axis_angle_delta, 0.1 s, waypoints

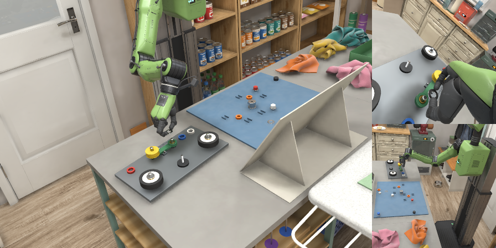R 526 -484 71, -1 0 -100, 32 -95 -1, 10, tips 17 29 107, 18 63 109, 6 45 65, -10 43 57. Base. Camera 1423 -1003 760, -70 47 -54, 61 78 -12

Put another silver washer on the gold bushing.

position: 0.6 0.2 -2.4; rotation: 0.00 0.00 1.00 3.5; gripper: 0.0; thumb: 0.0 0.4 -0.2; index: 0.1 -0.5 -0.2; middle: 0.0 0.0 0.0; ring: 0.0 -0.1 0.0
base: 0.0 0.0 0.0
